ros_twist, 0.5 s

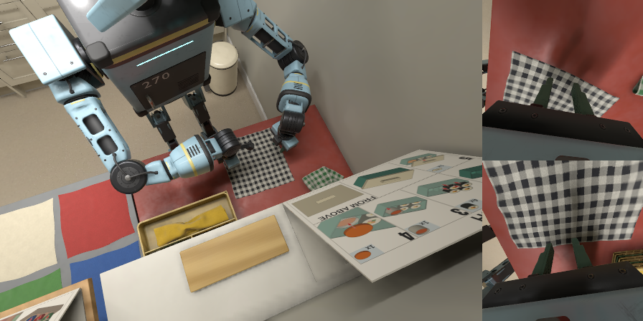R 378 44 43, -1 0 -100, 99 -10 -1, 36. L 431 268 43, 0 -1 -100, 100 2 0, 37. Base. Camera 650 -111 964, -26 21 -94, 54 84 4

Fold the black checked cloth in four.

right_twist: {linear: {x: 0.034, y: -0.009, z: -0.009}, angular: {x: 0.00, y: 0.00, z: -0.23}}
right_gripper: {position: 0.040}
left_twist: {linear: {x: 0.041, y: -0.011, z: -0.009}, angular: {x: 0.01, y: -0.01, z: -0.49}}
left_gripper: {position: 0.040}
cmd_vel: {linear: {x: 0.000, y: 0.000}, angular: {z: 0.000}}
